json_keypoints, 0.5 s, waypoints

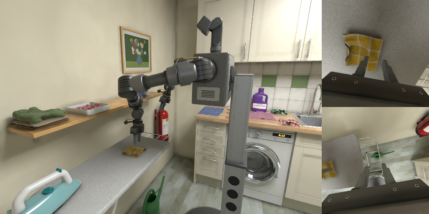R 500 -175 1101, 34 4 -94, 3 -100 -4, 36. L 517 166 944, 7 0 -100, 5 -100 1, 39. Base. Camera -136 1072 1451, 44 -87 -23, -89 -45 -1
{"right": {"points": [459.1, -180.4, 1213.5, 498.9, -147.3, 1101.7, 500.4, -203.0, 1099.7]}, "left": {"points": [508.2, 166.6, 1063.5, 518.3, 136.7, 944.0, 515.4, 196.0, 943.7]}, "base": [0.0, 0.0, 0.000]}

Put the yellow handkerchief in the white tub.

{"right": {"points": [458.9, -179.6, 1213.8, 498.6, -146.5, 1101.9, 500.1, -202.3, 1099.9]}, "left": {"points": [507.6, 167.7, 1014.0, 517.4, 138.8, 894.2, 514.7, 198.2, 894.4]}, "base": [-0.1, 0.0, 0.000]}
